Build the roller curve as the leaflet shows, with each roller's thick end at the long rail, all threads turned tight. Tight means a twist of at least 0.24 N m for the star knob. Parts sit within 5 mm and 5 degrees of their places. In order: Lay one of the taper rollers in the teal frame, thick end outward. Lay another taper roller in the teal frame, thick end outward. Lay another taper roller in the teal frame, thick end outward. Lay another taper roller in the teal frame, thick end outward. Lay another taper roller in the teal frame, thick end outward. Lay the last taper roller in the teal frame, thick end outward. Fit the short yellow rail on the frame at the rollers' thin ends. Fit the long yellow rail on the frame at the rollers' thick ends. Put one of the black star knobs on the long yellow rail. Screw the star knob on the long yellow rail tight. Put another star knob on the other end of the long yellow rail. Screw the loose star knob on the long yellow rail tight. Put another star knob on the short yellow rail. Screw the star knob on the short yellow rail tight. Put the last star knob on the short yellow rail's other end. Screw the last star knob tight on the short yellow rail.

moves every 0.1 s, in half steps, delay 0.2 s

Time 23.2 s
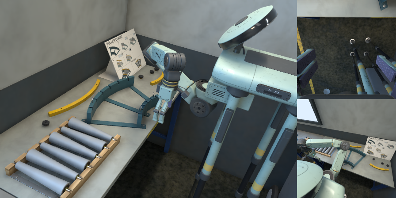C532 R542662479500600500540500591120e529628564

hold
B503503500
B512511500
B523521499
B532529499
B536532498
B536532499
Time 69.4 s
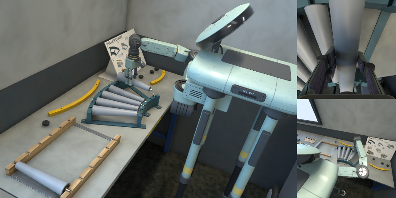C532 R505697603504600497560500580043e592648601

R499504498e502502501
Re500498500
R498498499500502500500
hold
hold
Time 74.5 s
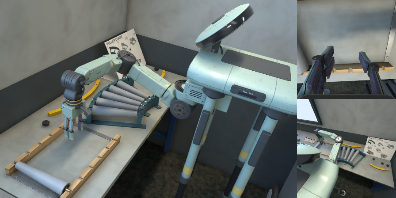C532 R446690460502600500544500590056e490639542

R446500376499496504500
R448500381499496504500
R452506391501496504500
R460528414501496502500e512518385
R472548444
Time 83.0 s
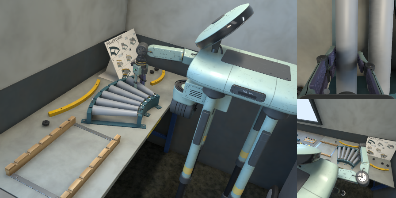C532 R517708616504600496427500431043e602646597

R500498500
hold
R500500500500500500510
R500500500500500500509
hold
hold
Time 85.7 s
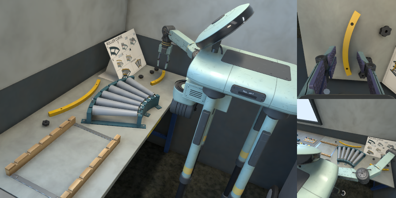C532 R557695679500600499407500537046e597645599

R501550504
R500524500
R498510499500500500500
hold
hold
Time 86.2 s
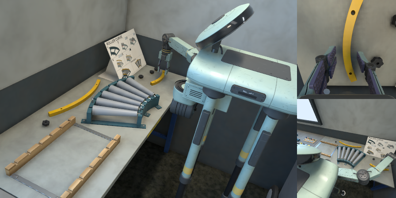C532 R558706681500600500408500540046e599650600

R500510500
R500522500
R500538500
R500548500
R498544499
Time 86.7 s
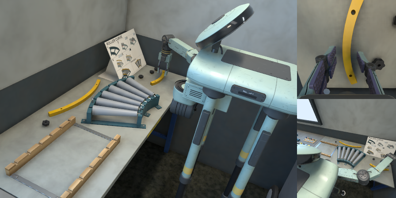C532 R558710680500600500408500540046e599652600

R498534499
R498516499
hold
hold
R500498500500500500466
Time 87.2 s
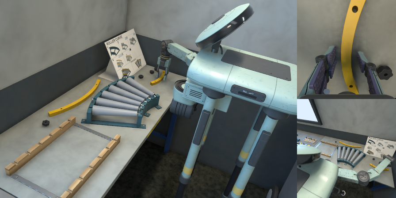C532 R558718680500600500408500540046e600655600

hold
R500500500
hold
hold
hold
hold
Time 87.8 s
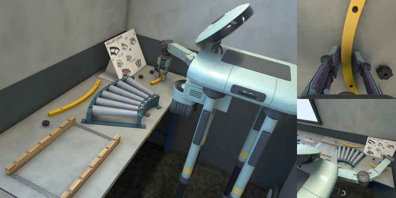C532 R558718680500600500408500540022e600655600

hold
hold
hold
R500482500
R500458500
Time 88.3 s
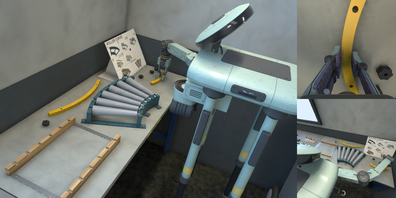C532 R558718680500600500408500540022e600655600

R500422500
R498398499
R498384491500494500500
R494392477500484500500
R486414448500458500500
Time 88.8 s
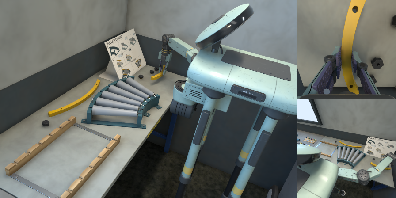C532 R557698680500600500408500539022e597646599

R476444414500432500500
R471474388500412500500
R469492375498404499500
R465500365496396501500e566504465
R462502364496394501500e556510470
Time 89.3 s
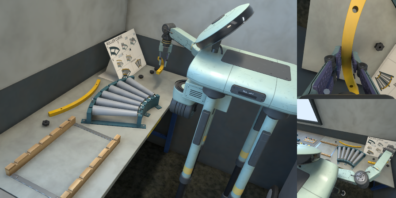C532 R552685658501600502402501481022e611637590

R463502365498394501500e548516476
R463500365498394499500
R464500363498392499500
R465502367496396499500
R463502365496394501500
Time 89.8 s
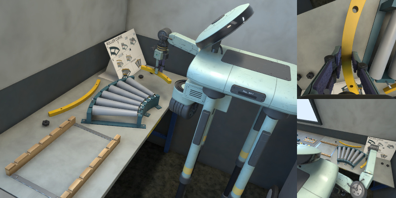C532 R544685627500600502449502414022e622640584

R462502362498392501500
R463500367498394499500e491506510
R463500367498396499500e480490511
R463500365496396499500e467496522
R466502372496400501500e455512535
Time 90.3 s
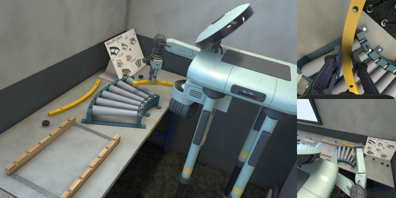C532 R533685590500600501547501412022e622642585

R470504394498416501500e450518538
R477506421498436501500
R486516452498464499500
R493524479498484499500
R497520495
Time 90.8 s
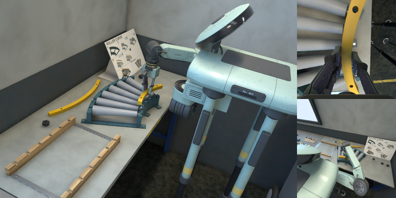C532 R527687566500600501591500458022e611645593

hold
hold
hold
R500500500
R500502500
R502506501
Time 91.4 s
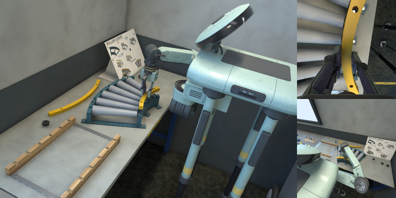C532 R527689565500600500592500460022e611646594

R502508501
R500508500
R500508500
R500506500
R500504500
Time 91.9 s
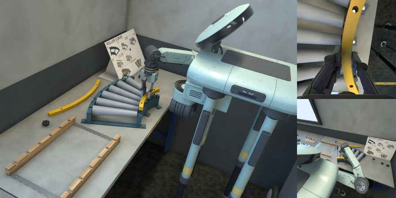C532 R527691565500600500592500460022e611647594

hold
hold
hold
R500506500
R500514500
R500522500
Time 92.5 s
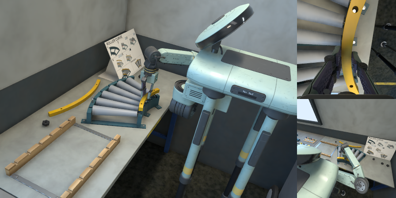C532 R527692565500600500592500460022e611648594

R500526500
R500524500
R500518500
hold
hold
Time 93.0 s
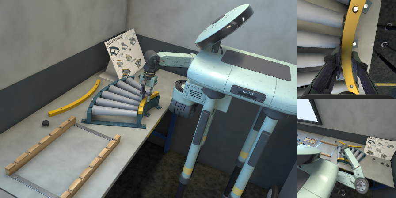C532 R527698565500600500592500460022e611651595

R500500500
hold
R500500500500500500512
hold
hold
hold
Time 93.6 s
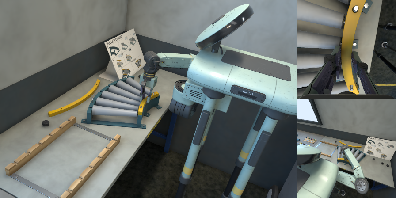C532 R527699565500600500592500460028e611651595

hold
hold
R500482500
R500462500500500500512
R500454500
R496460501
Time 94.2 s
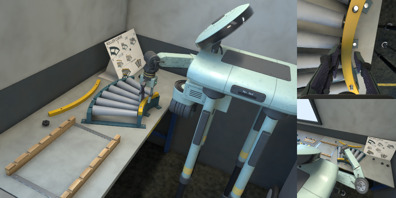C532 R527696565500600500592500460034e611649594

R478476504
R454492508
R417500516e420472525
R386500522e392468528
R368500525e376472525
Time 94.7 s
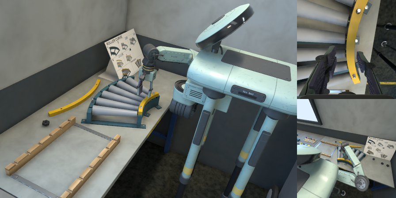C532 R521689567500600500592500460046e601644597

R361502527
R359500529
R361500527
R359500527
R357500528501502502500
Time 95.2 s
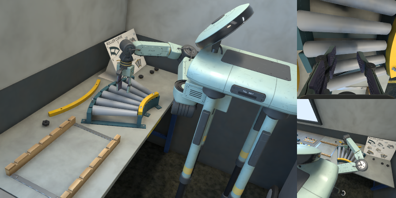C532 R484689574501600500591499460046e569639601

R359500527
R359502527
R370516526
R383534523
R418562518
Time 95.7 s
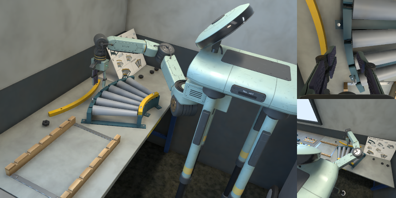C532 R448690580501600499591498459046e536642594

R451582511
R479578507
R493556502
R500528500
hold
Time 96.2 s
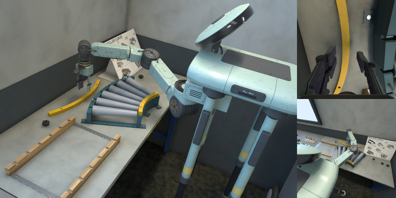C532 R436705583501600500591499459046e526651592

R502502501
hold
R500502500
R498510499
R500522500
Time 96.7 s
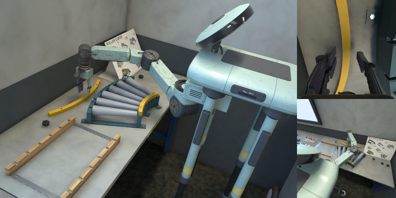C532 R437708583500600500591500459046e526651592

R500538500
R500550500
R500546500
R500534500
R500514500
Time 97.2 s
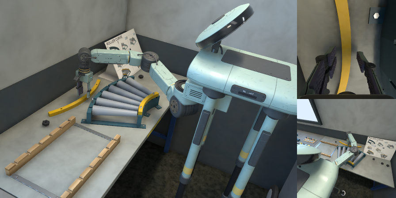C532 R436717583500600500591500459046e526656593

R500504500
hold
R500500500499500502466
hold
hold
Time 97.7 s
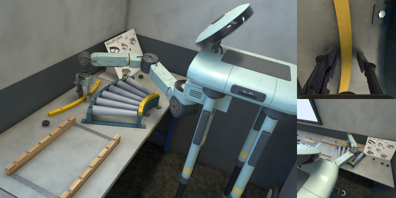C532 R436719583500600500591500459046e526657594

hold
hold
hold
hold
hold
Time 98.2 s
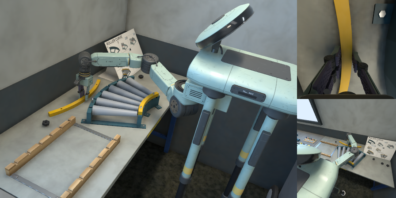C532 R436719583499600500591501459023e527657594

hold
hold
R500482500
R500462500
R500426500500500500500
R501400498
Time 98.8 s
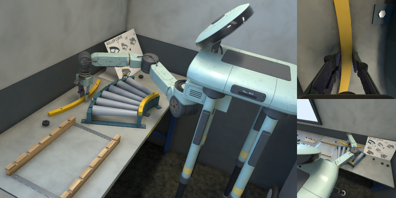C532 R437716583500600500591500459023e527655594

R505388497500504500500
R515388492500514500500
R541412480500538500500
R569438468500562500500
R596466456500584500500
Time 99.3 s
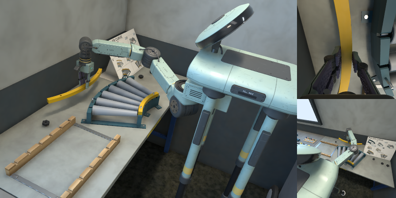C532 R439693582499600500588501453023e529642591

R608488448499598498500e591468524
R616500443497604497500e590492528
R618502444496608499500e588506527
R610500450498604499500e579512522
R597500459499604498500e571504514
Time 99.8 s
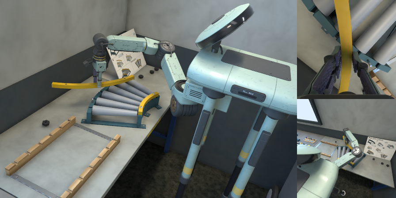C532 R464687570499600500526501403023e552636597

R569500482499606498500e557494506
R534500514499604498500e532502505
R496500543498606499500e512500501
R469500564498606499500e490514506
R455498577500606500500e479506500
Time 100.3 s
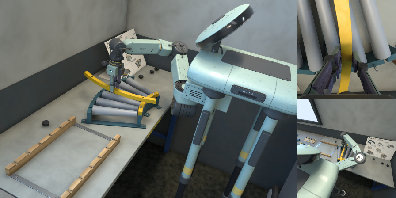C532 R481687567500600500431500427023e564636599

R453500576500602500500e476494495
R453500578502604501500e476488491
R456498573502600501500e469508500
R464502561502580501500e473512501
R473508544502560501500e479508500
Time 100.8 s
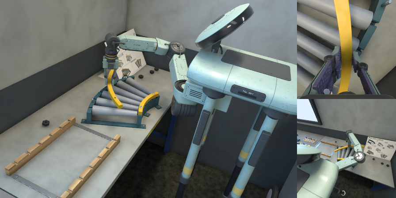C532 R470687584500600499400500504023e558637599

R485516525502532501500
R493522509502512501500
R499518502
R500506500500500500500
hold
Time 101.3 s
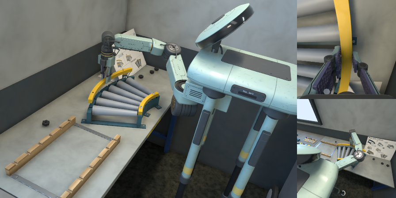C532 R466691593500600500409500540023e555639599

hold
R500500500
R502502501501500498500
hold
hold
hold
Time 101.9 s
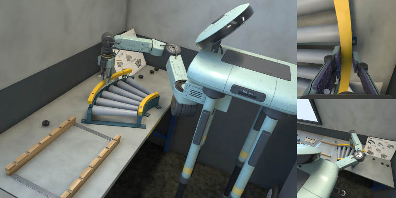C532 R466691593501600501408501540023e555639599

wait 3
R501502498
R501504498
R500508500498502499500
R500508500
R500508500
R500506500
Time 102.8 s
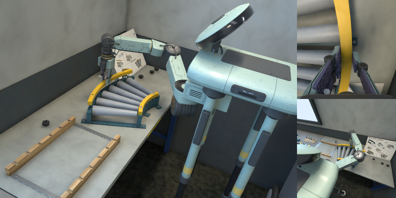C532 R466693592501600500409501541023e555640600

hold
hold
hold
R500504500
R500512500
R500522500
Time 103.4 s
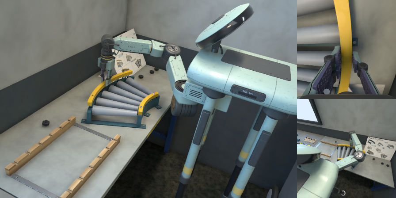C532 R466694593501600500409501541023e555641600

R500524500
R502524501
R500520500
R500514500502500501500
hold
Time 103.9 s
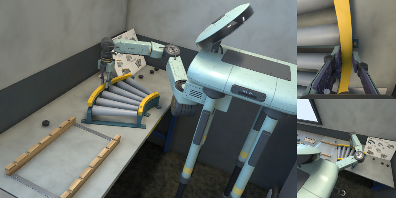C532 R466700593502600501409501541023e555643601

R500500500
hold
hold
hold
R500502500498500501511
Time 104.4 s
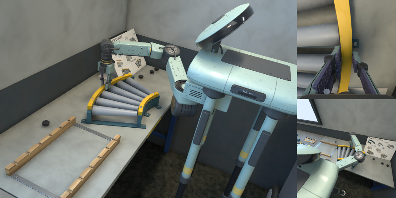C532 R466700593501600501409501541023e555643601

hold
hold
hold
hold
hold
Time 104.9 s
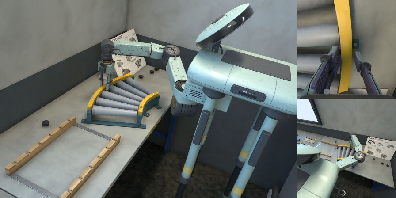C532 R466700593501600500409501541034e555643601

R501480498
R499458498500498500518
R494436492500488500500
R485432481500474500500
R466450459500444500500
R449478440500418500500
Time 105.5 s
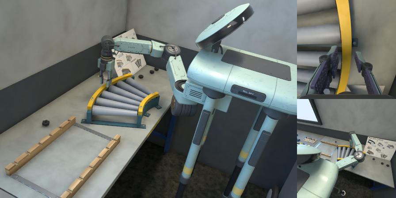C532 R465689591501600500406501533047e554639599

R438496424500398500500
R436500419500390500500
R432500416500388500500
R432502418500386500500
R432502416499386502500
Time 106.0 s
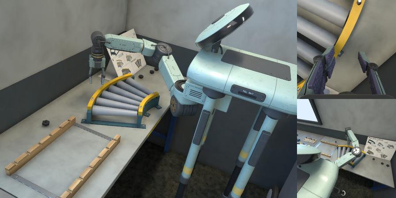C532 R451686575501600500409501459052e535641594

R432500416498386501500
R434500417499386502500
R434500419499386502500
R432500416499384502500
R434500419500388500500
